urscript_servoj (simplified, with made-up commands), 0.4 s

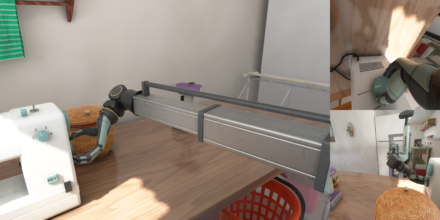R joints -25 89 233 238 55 -96 137, 764 550 157, -8 98 -16, -65 -17 -74, 55, tips 17 11 124, 21 82 125, 3 82 125, -12 74 122. Torso joints 523. Camera 28 509 514, 89 -33 -33, -35 -94 -2
servoj([-0.4375, 1.5579, 0.233, 0.238, 0.9515, -1.6832, 2.3985])
rq_move(108)
set_thumb([0.017, 0.011, 0.124])
set_index([0.021, 0.082, 0.125])
set_middle([0.003, 0.082, 0.125])
set_ring([-0.012, 0.074, 0.122])
set_torso([0.523])

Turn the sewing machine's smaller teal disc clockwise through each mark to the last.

servoj([-0.3831, 1.5570, 0.230, 0.234, 0.9480, -1.7263, 2.3646])
rq_move(33)
set_thumb([0.016, -0.003, 0.124])
set_index([0.021, 0.098, 0.126])
set_middle([0.004, 0.097, 0.125])
set_ring([-0.012, 0.098, 0.122])
